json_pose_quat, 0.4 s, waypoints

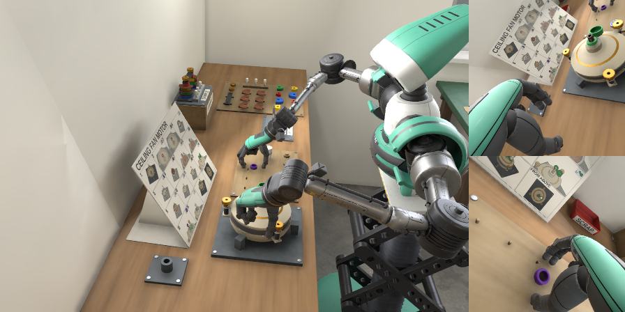R 506 -164 11, 0 1 -100, 100 1 0, 57, tips 15 11 124, 24 83 125, 6 82 125, -10 40 66, -22 39 58. L 464 432 219, 0 0 -100, -70 71 1, 52, tips 15 -13 124, 24 -80 125, 6 -80 125, -10 -40 66, -21 -39 60. Base. Camera 456 1283 926, 7 -85 -52, -99 -10 3
{"right": {"position": [0.506, -0.164, 0.011], "rotation": [0.004, -0.705, -0.709, -0.002], "gripper": 0.057, "thumb": [0.015, 0.011, 0.124], "index": [0.024, 0.083, 0.125], "middle": [0.006, 0.082, 0.125], "ring": [-0.010, 0.040, 0.066], "little": [-0.022, 0.039, 0.058]}, "left": {"position": [0.464, 0.432, 0.219], "rotation": [0.002, 0.378, -0.926, -0.002], "gripper": 0.052, "thumb": [0.015, -0.013, 0.124], "index": [0.024, -0.080, 0.125], "middle": [0.006, -0.080, 0.125], "ring": [-0.010, -0.040, 0.066], "little": [-0.021, -0.039, 0.060]}, "base": [0.000, 0.000, 0.000]}

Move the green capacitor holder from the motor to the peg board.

{"right": {"position": [0.506, -0.164, 0.029], "gripper": 0.056, "ring": [-0.010, 0.040, 0.065], "little": [-0.021, 0.039, 0.059]}, "left": {"index": [0.024, -0.079, 0.126], "ring": [-0.011, -0.040, 0.066], "little": [-0.021, -0.040, 0.060]}}
